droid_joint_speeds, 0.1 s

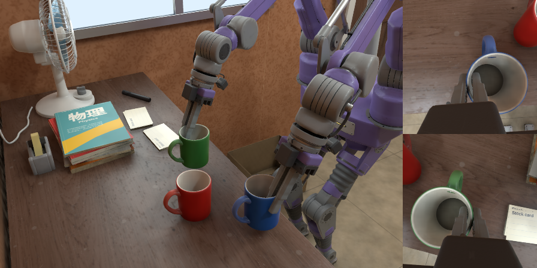R joints -21 33 102 -9 58 13, 620 57 901, 41 7 -91, 18 -98 0, 8. L joints 22 25 107 14 59 -25, 579 382 901, 42 0 -91, 1 -100 0, 7. Torso joints 270. Camera 931 775 1407, -37 -75 -54, -89 46 -2

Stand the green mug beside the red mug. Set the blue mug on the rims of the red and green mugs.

[0.00, 0.00, -0.03, 0.00, 0.00, 0.00, 1.00, 0.00, 0.00, -0.03, 0.00, 0.00, 0.00, 1.00, 0.000]
